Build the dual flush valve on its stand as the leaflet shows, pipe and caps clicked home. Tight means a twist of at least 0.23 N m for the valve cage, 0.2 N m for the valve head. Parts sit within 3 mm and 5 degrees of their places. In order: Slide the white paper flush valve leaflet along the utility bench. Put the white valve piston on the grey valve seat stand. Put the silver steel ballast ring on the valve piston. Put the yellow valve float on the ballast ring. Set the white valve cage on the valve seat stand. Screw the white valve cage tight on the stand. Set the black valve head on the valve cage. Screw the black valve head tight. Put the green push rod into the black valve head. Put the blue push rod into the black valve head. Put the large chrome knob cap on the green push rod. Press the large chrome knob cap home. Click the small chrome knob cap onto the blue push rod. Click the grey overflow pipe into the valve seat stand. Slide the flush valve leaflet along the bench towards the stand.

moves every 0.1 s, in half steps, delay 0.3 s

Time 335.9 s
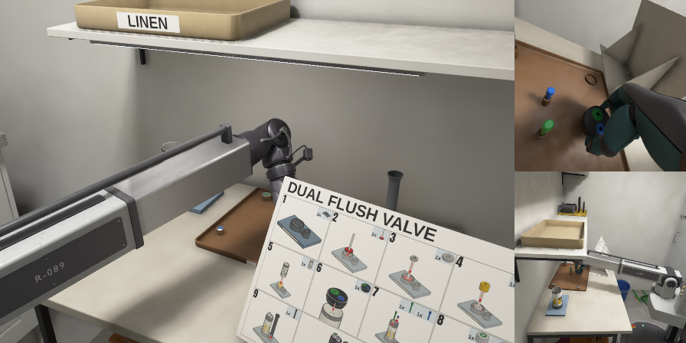C527 R518654477500600500552500415029t515513622i515582623m506532576r492529569l484530559e482604480

R452474559501430499500
R452476559501430501500m500501498r500500497
R452474559501430501500
R450474560501430501500
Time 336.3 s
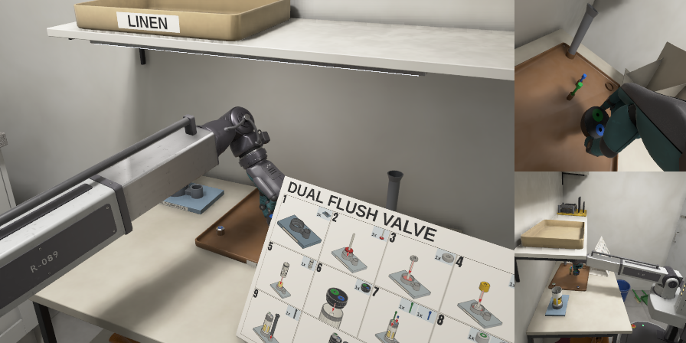C527 R507649489500600500587500450029t515512622i515581623m507531572r492528566l483531557e465600479

R449474559500430500500
R450474560501430499500
R452474559503430500500
R452474559501430501500
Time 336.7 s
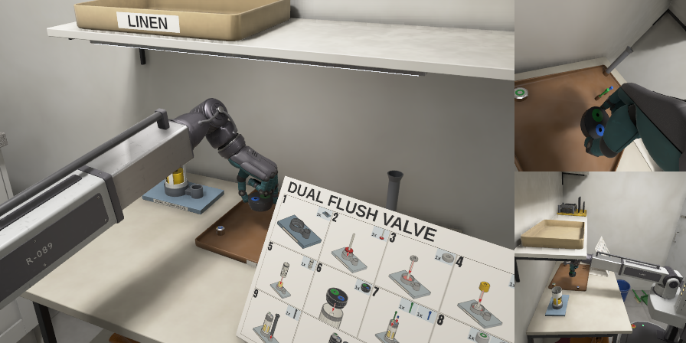C527 R497643502500600499600500499030t515512622i515581623m507532570r492528565l483531557e455595477

R450474560501430501500
R450474560501430501500
R452474559500430503500
R453474557500430503500
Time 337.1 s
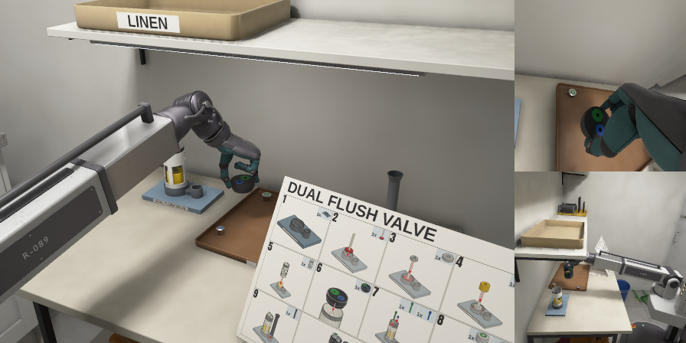C527 R486638514501600499588500548030t515512622i515581623m507532570r492528565l483531557e450591477

R452474559503428503500
R452474559503428503500
R453472560500430503500
R452472562500430503500
